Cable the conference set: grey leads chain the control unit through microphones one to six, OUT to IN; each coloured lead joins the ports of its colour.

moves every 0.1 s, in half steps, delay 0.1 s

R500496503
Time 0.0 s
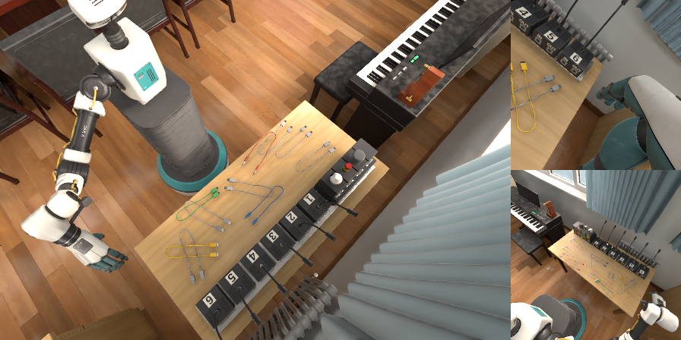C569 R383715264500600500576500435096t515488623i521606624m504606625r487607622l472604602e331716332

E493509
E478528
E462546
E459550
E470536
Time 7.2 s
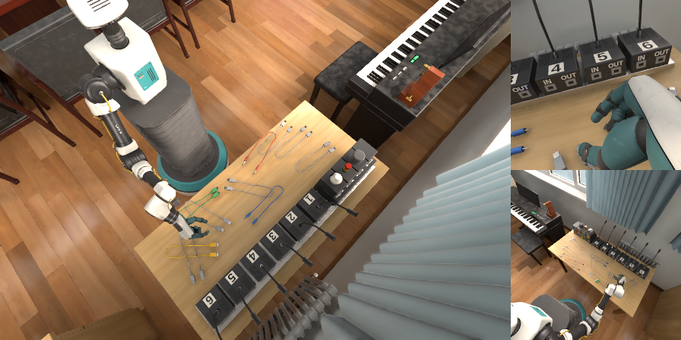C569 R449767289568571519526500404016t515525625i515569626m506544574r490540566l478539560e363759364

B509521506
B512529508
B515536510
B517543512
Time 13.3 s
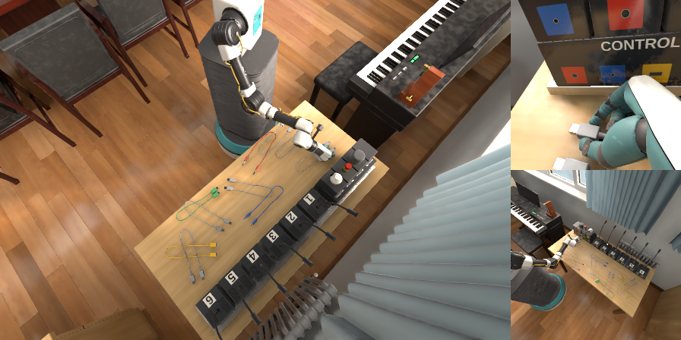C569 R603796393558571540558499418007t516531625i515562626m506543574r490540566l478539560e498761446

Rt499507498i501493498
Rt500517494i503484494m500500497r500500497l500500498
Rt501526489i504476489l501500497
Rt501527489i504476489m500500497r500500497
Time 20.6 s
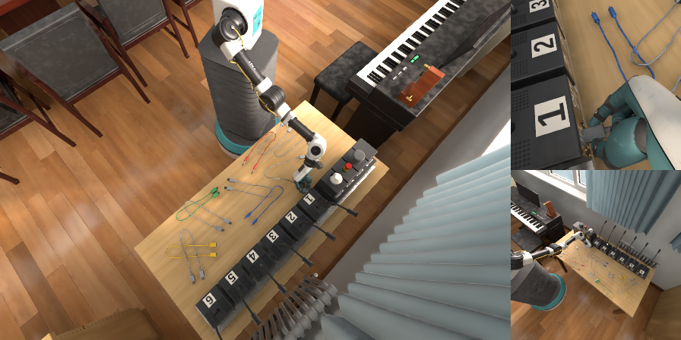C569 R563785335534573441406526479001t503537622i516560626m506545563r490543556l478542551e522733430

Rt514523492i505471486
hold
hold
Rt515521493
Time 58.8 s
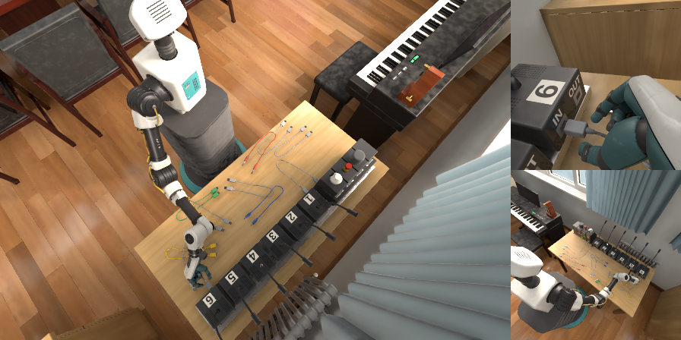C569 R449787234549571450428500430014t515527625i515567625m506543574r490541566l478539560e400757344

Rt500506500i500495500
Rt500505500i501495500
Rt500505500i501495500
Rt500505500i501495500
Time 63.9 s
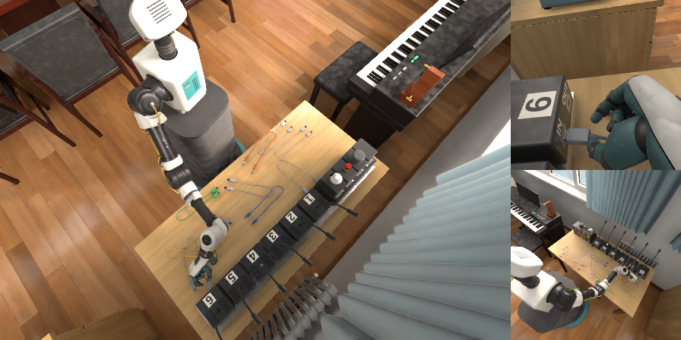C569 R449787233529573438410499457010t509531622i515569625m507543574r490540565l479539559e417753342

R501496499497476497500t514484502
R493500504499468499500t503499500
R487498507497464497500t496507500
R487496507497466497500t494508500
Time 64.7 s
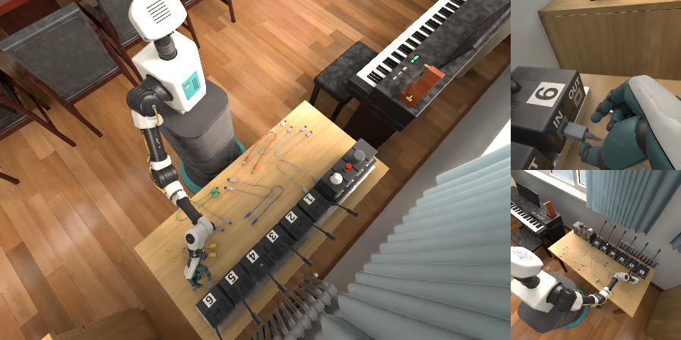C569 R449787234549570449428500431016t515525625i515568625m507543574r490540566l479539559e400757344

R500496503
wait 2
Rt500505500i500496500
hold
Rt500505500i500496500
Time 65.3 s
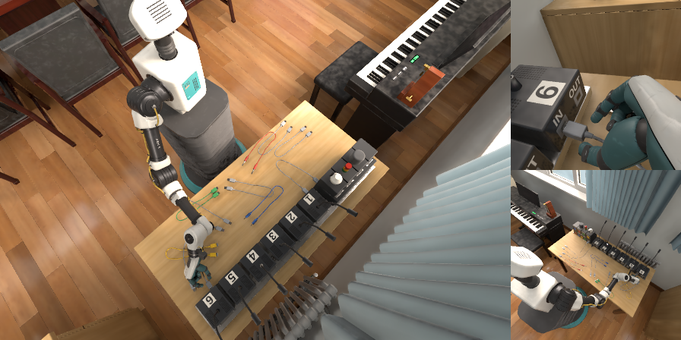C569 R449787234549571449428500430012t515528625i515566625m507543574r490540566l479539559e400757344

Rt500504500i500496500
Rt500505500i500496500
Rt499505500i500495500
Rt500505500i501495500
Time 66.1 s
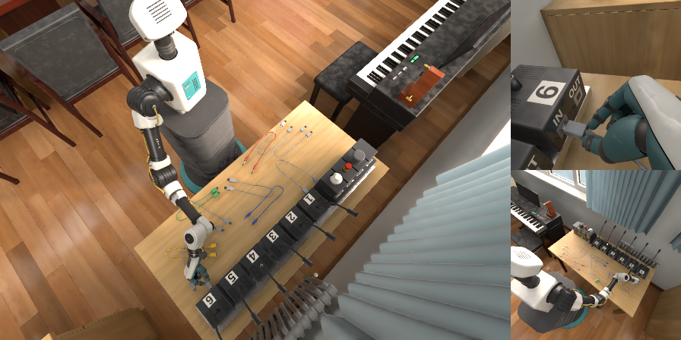C569 R449787234549571449428500430000t514536625i516558626m507543574r490540566l479539559e400757344

Ri502490497m500500497r500500497
R501494499500502500500t501511497i501490497m500500497r500500497l501500497
R503494494500504500500t501512496i501489496m500500497r500500497l501501498
R509494492500508500500t501514495i502488495m500500497r500500497l501501498
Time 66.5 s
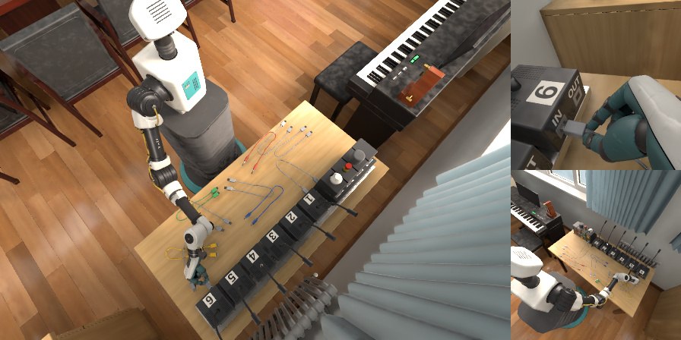C569 R448787234549571449428500431000t514538625i516555625m507543571r490540563l479539557e401757344

R517494489500512500500t502515495i502487495m500500497r500500497l500500498
R523492486500514500500t503515495i502486495m500500497r500500497l500500498
R527492485499516499500
R530492485499512499500t505515495i503485494m500500497r500501498l500501498
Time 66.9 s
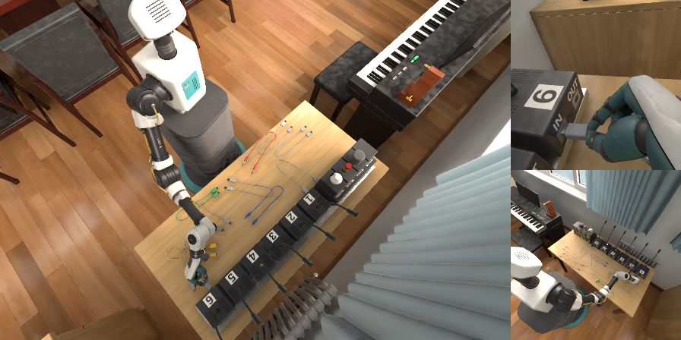C569 R448787233544572446422500437000t511540624i516555626m507543567r490540559l479540554e407755343

R531492483497508497500
R531492480
R531492480m500501498r499501498l500501498
hold
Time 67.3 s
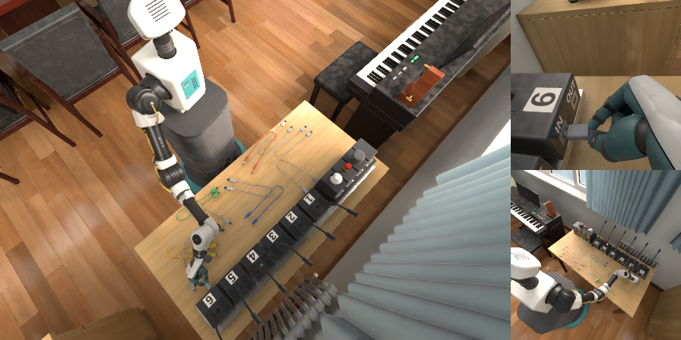C569 R449787233540572443418500442000t509542623i516557626m507544565r490541557l478541552e410755343

hold
R530494482
R531494486
hold
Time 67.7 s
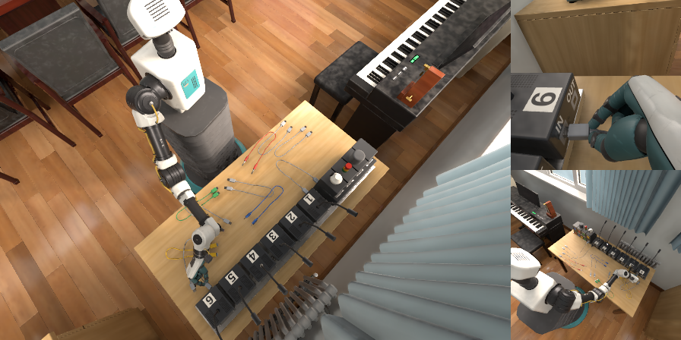C569 R449787233539572443418500443000t509543623i516558626m507545563r490542556l478542551e411755343

R533494485
R533494482
hold
hold
R528494489
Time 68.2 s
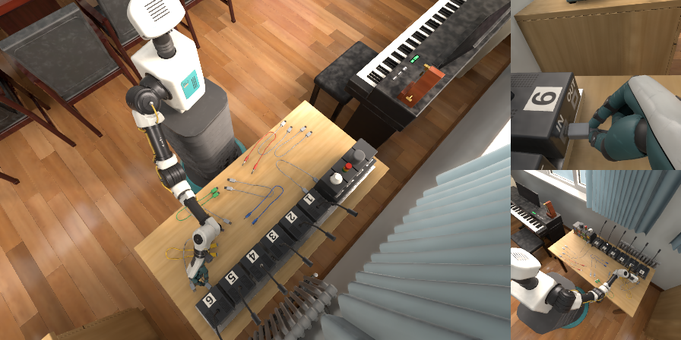C569 R449787233539572443418499443000t509544623i516559626m507545563r490542556l478542551e411755343

R526494492
R527494493
R531494492
R531492489
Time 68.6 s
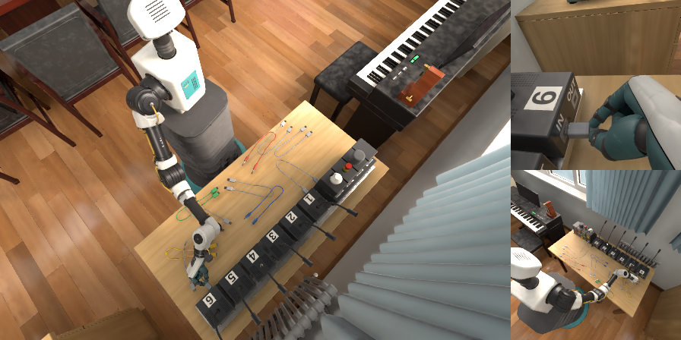C569 R450787233539572443418499443000t510544623i515560626m507545563r490542556l478542551e410755343

R530492482
R534492483
R538492488
R538492485
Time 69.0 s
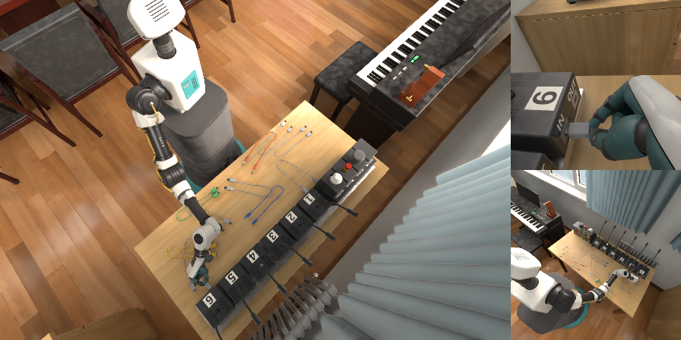C569 R450786233539572443418499443000t510545622i515560626m507545563r490542556l478542551e411755343

R534494483
hold
R526496483
hold
hold
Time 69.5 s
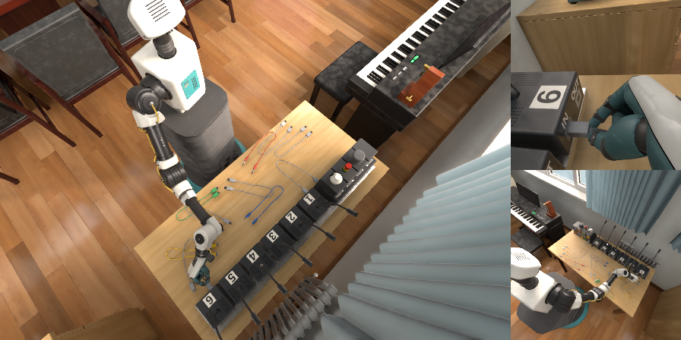C569 R451786233539572443418500443000t511544623i515559626m507545563r490542556l478542551e412755343

R514496489499496499500t506508497i503483494r500501501l500500501
R503496492499498499500t505497500i501494498m500500502r501499502
R497496494499500499500t504485501i500505499m499499508r500499505l501498504
R496494499499500499500t504483502i499511500m499499510r500498508l501497507
R493480504t504482501i499513500r500499507
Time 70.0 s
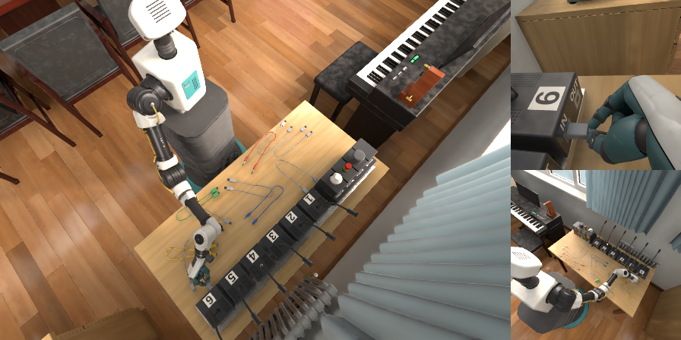C569 R450786233539572443418500443000t512537623i516559625m506543568r490541560l478540554e410755343

R484464515t504487501i499509500m500500503
R466444539500496500500t501497500i500502500m500500502r500500502l500500502
R451432559500490500500t500501500m500500501
R454446570500470500500i500498500
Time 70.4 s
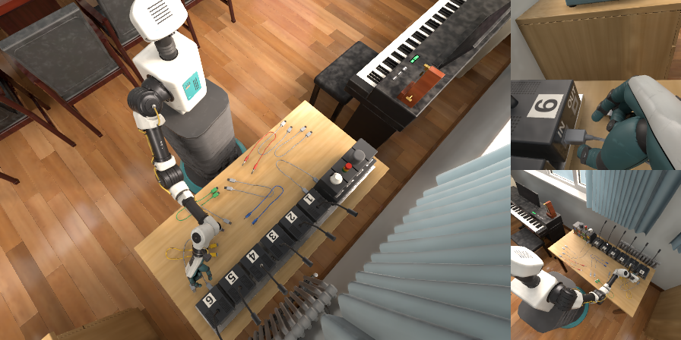C569 R446780236540572443418500442019t516523624i515570625m506543574r490540566l478539559e399757344

R468472570500450500500
R481494569500436500500
R490500566500432500500
R491500565499432499500
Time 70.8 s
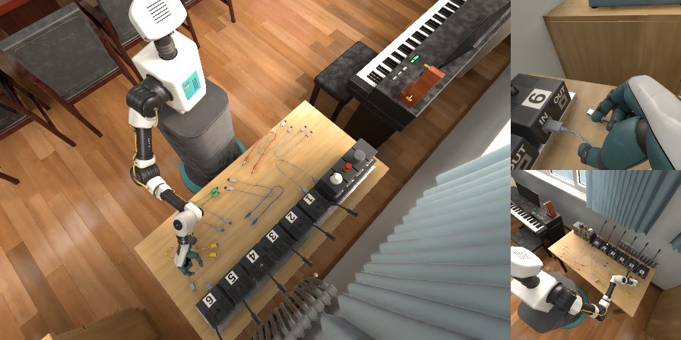C569 R440775250556571458440499420017t516524624i515569625m506543574r490540566l478539560e368750346

R492500564500432497500
R495506558501438499500
R498510549501446499500
R500516542501452499500
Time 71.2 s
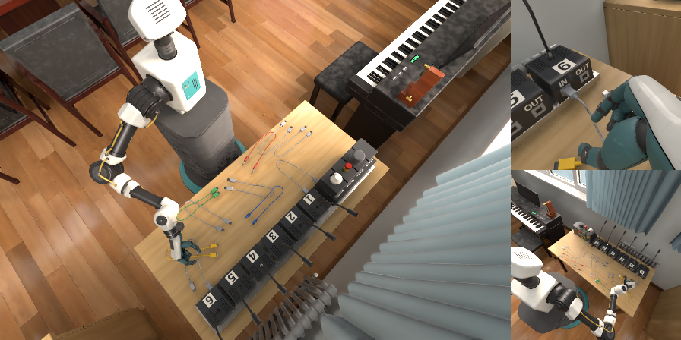C569 R439776262569571483477499403017t516524624i515569625m506543574r490540566l478539560e347724339

R500524542503456500500
R498530538503460500500
R497526525500472500500
R496522513500484500500e495550530
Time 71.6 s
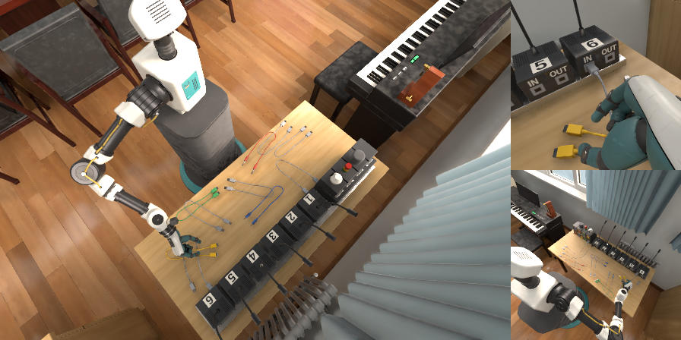C569 R439781269571571503504500400017t516524624i515569625m506543574r490540566l478539560e345716336

R500516508
hold
hold
hold
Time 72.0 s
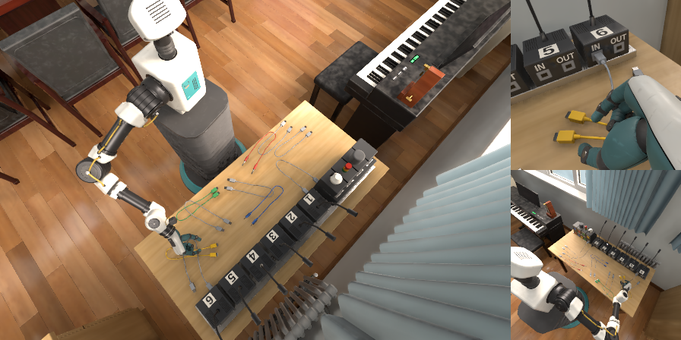C569 R439784271571570506508500400017t516524624i515569625m506543574r490540566l478539560e345722340

hold
hold
R506498497499496501500
R516502496499490501500t500504499i501496499m500500499r500500499l501500499
R525508497500484500500t500501500i500499500m500501500r500501500l501500500
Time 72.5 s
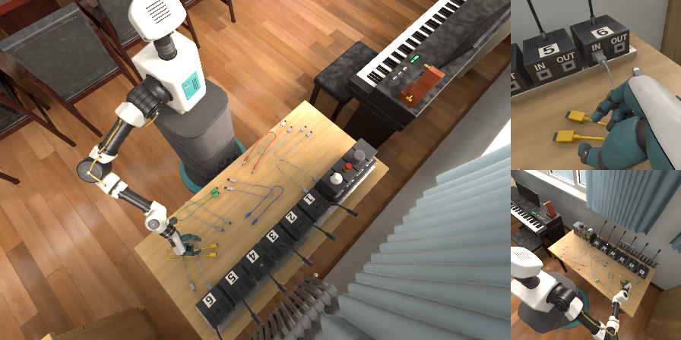C569 R440784270570571507511500401016t516525624i515568625m506543574r490540566l479539559e346725341

R533512499501482501500t500504499i500496499r500500499l500500499
R535514499500480503500t500509498i500491498m500500497r500500497l500500498
R535520499499478501500t501512497i502488497r500500497l501500497
R534530497499478501500t500499501i500502501m500500501r500500501l500500501
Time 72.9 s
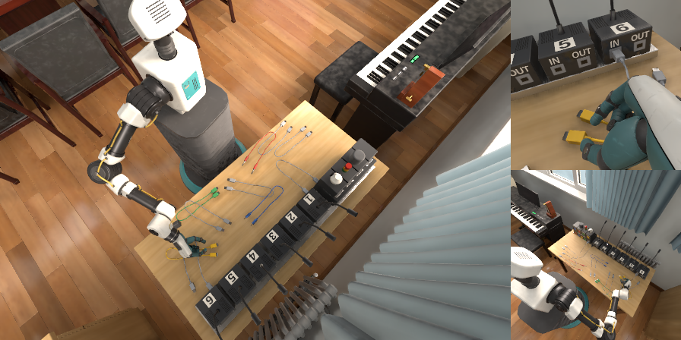C569 R446788270569571517523500403003t516534622i516559623m506544571r490540563l479539557e352734341

R525536500500482500500t500501501i500500501m500500501r500500501l500500501
R516534502t499493502i498507502m500500502r500500502l500500502
R504528501m500500502r500500502
R499518501
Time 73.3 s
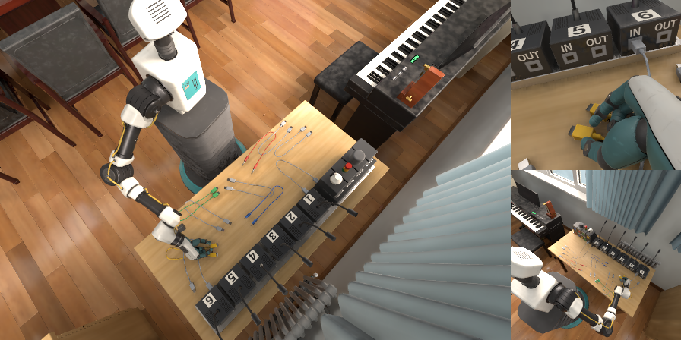C569 R450795270567570522531501405010t515529624i515565625m506543574r490540565l479539559e359741342

R499508501
hold
hold
R500500503t500501500
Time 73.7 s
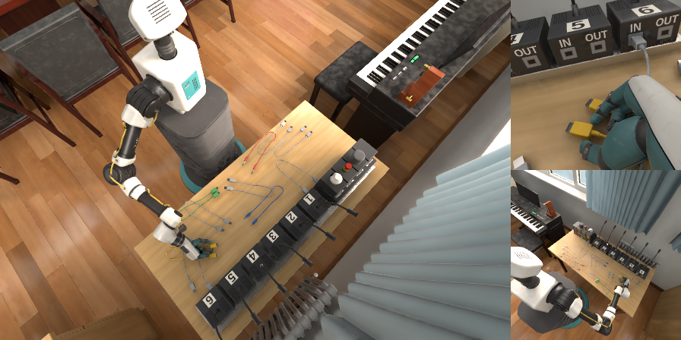C569 R450796269567571522531500405012t515528624i515565625m506544575r490540566l479539559e359742343

Rt500504500i500496500
hold
Rt500504500i500496500
Rt500503500i501496500
Rt500501500i500498500
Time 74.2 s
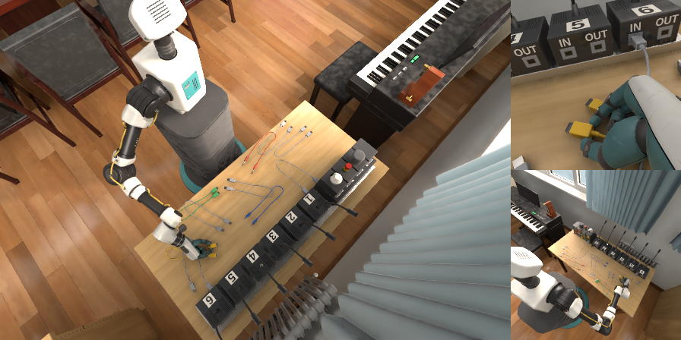C569 R450796269567571522531500405007t515531624i515562626m506544575r490540566l479539559e359742343

Rt501511497i502488496m500500498r500500498l500500499
Rt502521493i504479492m500500497r500500497l500500497
Rt502526490i504475489m500500497r500500497
R500488503m500500497r500500497l501500497
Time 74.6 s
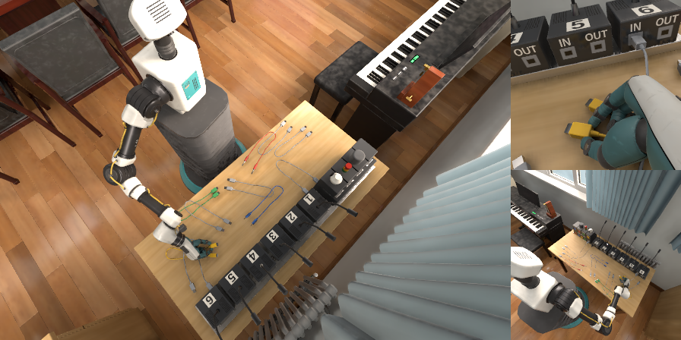C569 R450796269567571522531500405004t515533624i519560625m506544572r490540564l479539557e359742343

R501472501i501476489m500500497r500500497
R503444497500508500500m500500497r500500497l501501498
R506418494501516499500t505516495i498483494m500500497r500500497l500500498
R509402494501524496500t505510497i501489496m500500497l500500498
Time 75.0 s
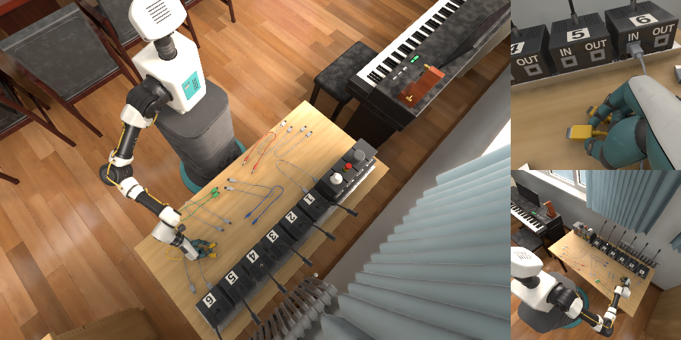C569 R450788268568571519527501404004t512533624i516560625m506544568r491540560l479540554e356737341

R511404497500530494500m500500497r500501497l500500498
R513410499500532494500m500500497l500501498
R513414496500534494500t502515495i502486495m500500497
R513408493501538493500t502518494i503483494m500501498r499501499l500501499
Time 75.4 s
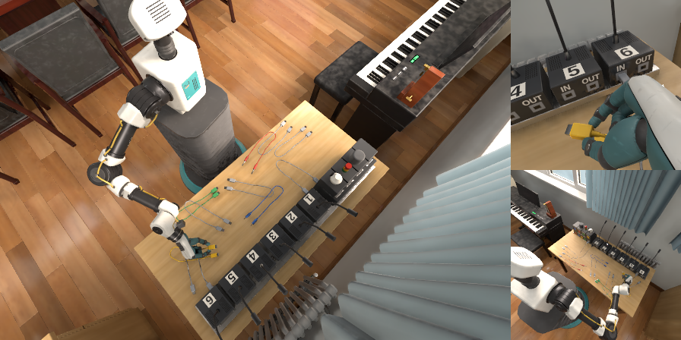C569 R452771267572569505507500400005t514532624i516560625m507544564r491541557l479540552e351727337

R511398492500542492500i503482494
R513402493500540492500t502512497i502488497m500501499r499501499l500501499e502386451
R511432497500526494500t502514496i502486495r500501499e507416465
Rt503517494i503483493r500502499l500501500e504470487
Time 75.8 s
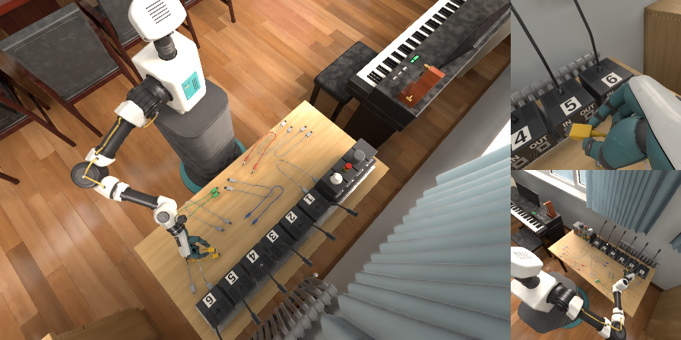C569 R454754264574566487483500401005t513533624i516560626m507545562r490542556l478541551e351709329

R501494501t502513496i502487495
Rt502512497i502489497
hold
Ri501488496
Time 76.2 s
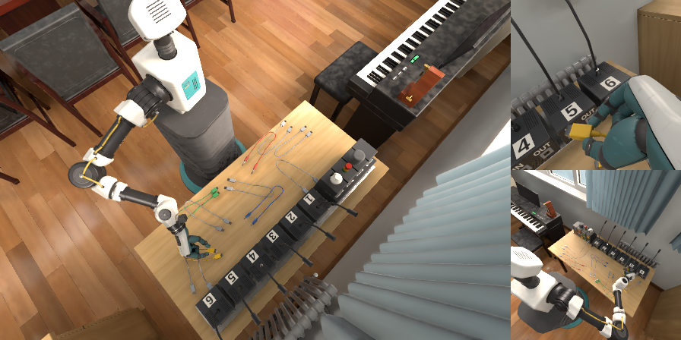C569 R454753264574566487482501402005t513533624i517561626m507545562r490543556l478542551e351707329

hold
hold
hold
hold
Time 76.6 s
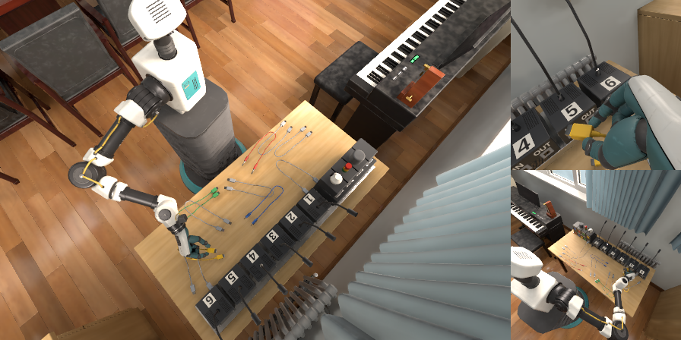C569 R454753264574565487482501402005t513532624i515560626m507545562r490543556l478542551e351708329

hold
hold
hold
hold
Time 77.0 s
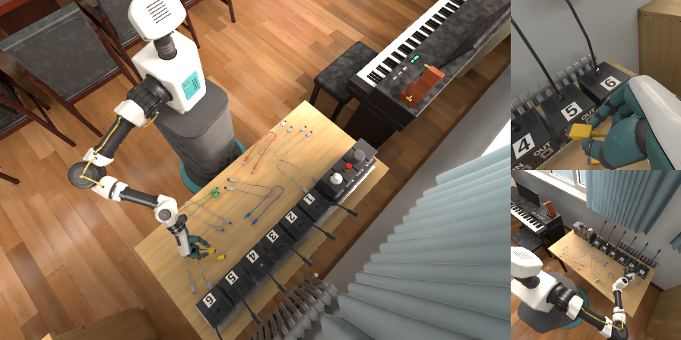C569 R454753264574565487482501402005t513532624i515560626m507545562r490543556l478542551e351708329

hold
Rt501512496
hold
hold
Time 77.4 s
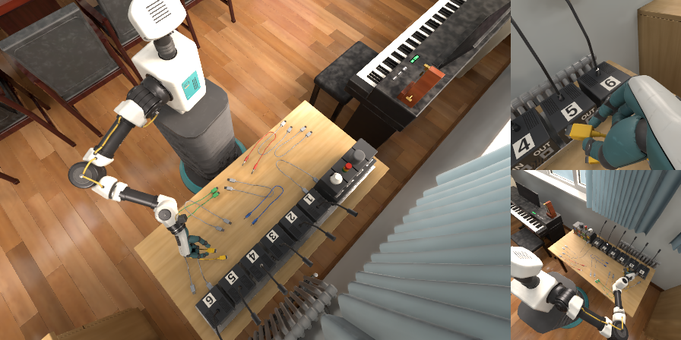C569 R454753264574565487482501402005t513532624i516560626m507545562r490543556l478542551e351708329

hold
hold
hold
hold
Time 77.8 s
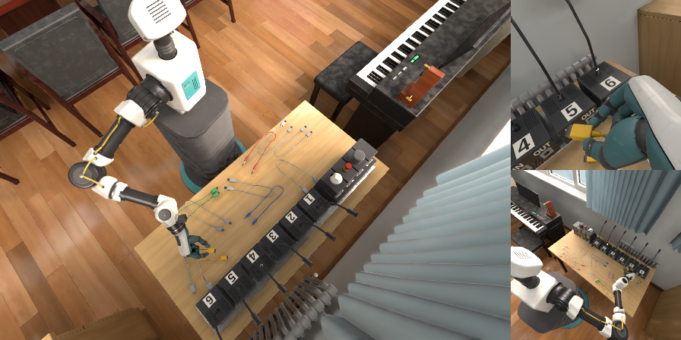C569 R454753264574565487482501402005t512532624i516560626m507545562r490543556l478542551e351708329

hold
hold
hold
hold
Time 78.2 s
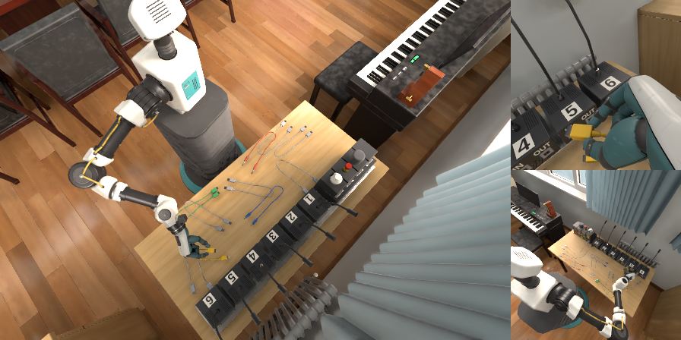C569 R454753264574565487482501402005t512532624i516560626m507545562r490543556l478542551e351708329

R500490500497506497500e500550514
R503484500497514497500e507598530
R507472501497524494500e527640541
R513460502497530494500
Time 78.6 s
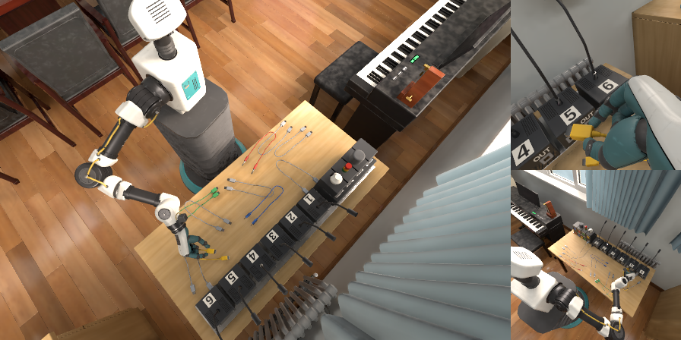C569 R454751264574564480475500403005t512532624i516560626m507545562r490543556l478542551e353722333

R516446502496538490500t501513496i502487495
R514438500496540490500t502515495i503485494
R511424500494542489500t502518494i503482493
R508406500493542490500t503520493i503480492
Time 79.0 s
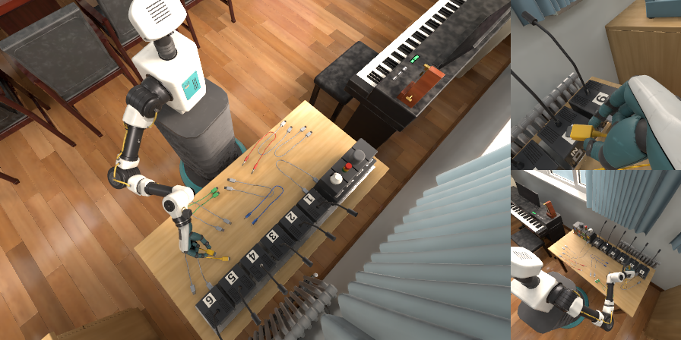C569 R456740263571559461452500412005t512533624i516560625m507545562r490543556l478542551e370746339

R506390500492538491500t504523492i504478491
R501380501492532491500t505525491i505476490
R499372501493524493500
R497372500494518494500
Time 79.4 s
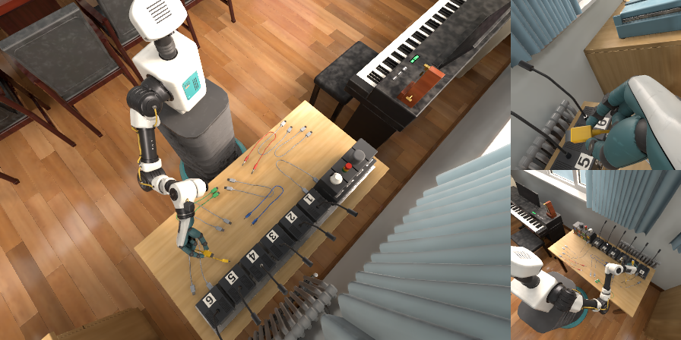C569 R457718262564553444434500425004t509534624i516559625m507545562r490543556l478542551e395751338

R497372500496512496500t508521492i504479491
R497372500497508497500t507514496i503487495
R496370501t506511497i502489496
R494368500497500500500
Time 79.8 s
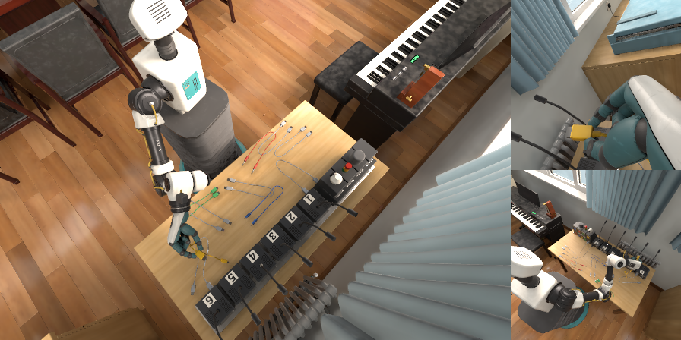C569 R456695261562550439430500429005t512533624i516560625m507545562r490543556l478542551e414742330

R494370500
R493370499497498500500t502512497
R494374500499496499500
R494380500t502515495i502486495
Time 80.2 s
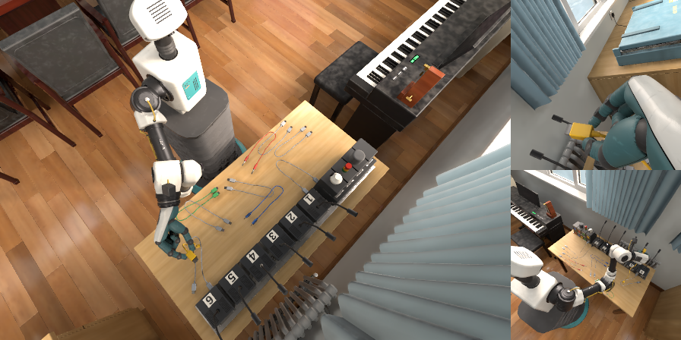C569 R455671260563550440431500428005t513532624i516560625m507545562r490543556l478542551e428724324

R496408501500498500500t502517494i502484494
R497438503t503520493i503482493
R499466504t503517494i503484494
R500486503t503511497i502489497
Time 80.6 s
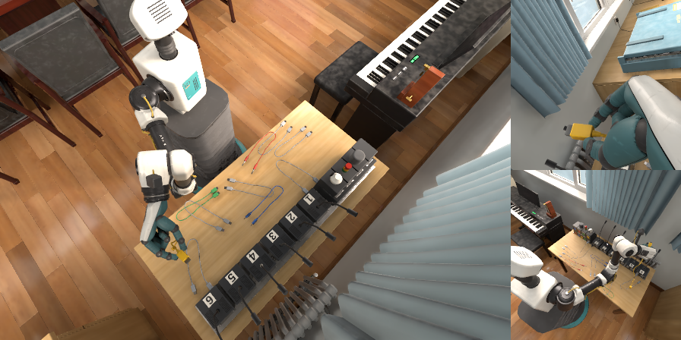C569 R455658260563550441432500427005t512533624i516560625m507545562r490543556l478542551e435712323

Rt502511497
hold
hold
hold
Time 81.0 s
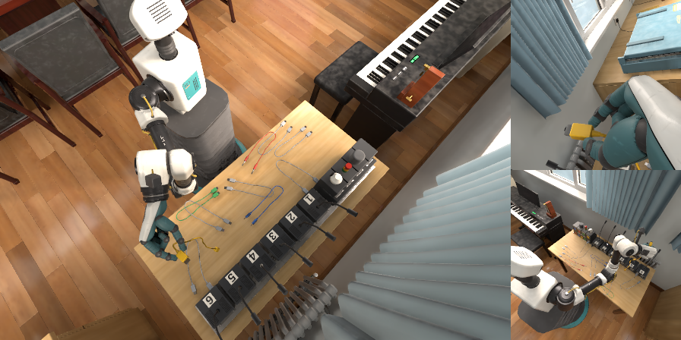C569 R455658260563550441432500427005t513533624i516560626m507545562r490543556l478542551e436712323

hold
R500496506
hold
R500496506
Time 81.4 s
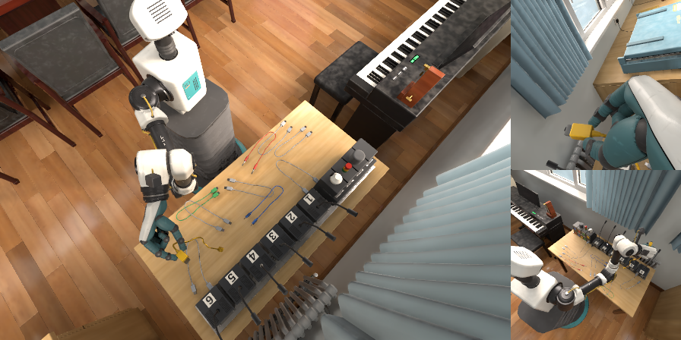C569 R455658260563550441432500427005t513533624i516560626m507545562r490543556l478542551e436712323

hold
hold
hold
hold
